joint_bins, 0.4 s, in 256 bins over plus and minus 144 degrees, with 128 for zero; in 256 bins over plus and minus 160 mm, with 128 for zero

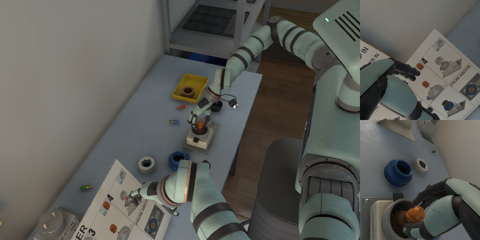R joints 63 66 -77 119 68 -50 48, 431 -144 99, -2 -1 -100, 72 70 -2, 33, tips 13 17 105, 20 62 105, 5 62 106. L joints -7 110 22 132 102 -70 74, 382 326 308, 0 0 -100, -100 0 0, 81, tips 13 10 103, 18 -89 104, 3 -90 105. Torso joints 314. Base. Camera 168 637 990, 28 -63 -73, -93 -37 -4

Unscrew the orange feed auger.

126 117 131 131 127 83 190 64 128 133 128 128 122 128 128 122 128 128 128 128 128 128 128 128 255 128 128 128 128 128 128 128 128 128 128 128 128 128
